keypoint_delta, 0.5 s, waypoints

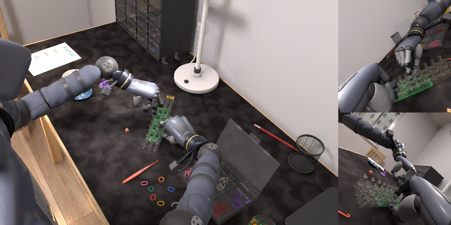R 22 830 765, -36 76 54, -47 -65 60, 3, tips 15 36 123, 16 62 125, 6 44 67, -10 41 59, -21 40 54. L -11 807 829, 31 94 -13, -94 33 12, 0, tips 21 -44 80, 18 -48 125, 6 -43 75, -10 -40 67, -23 -39 60. Camera 850, 3 69 72, 100 -5 0

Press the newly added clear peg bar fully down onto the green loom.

R500503500498499501502505496t501501500i501493498m500500498r500500500l500500499 L500514500t500500500i500500500m500500500r500501501l500501500
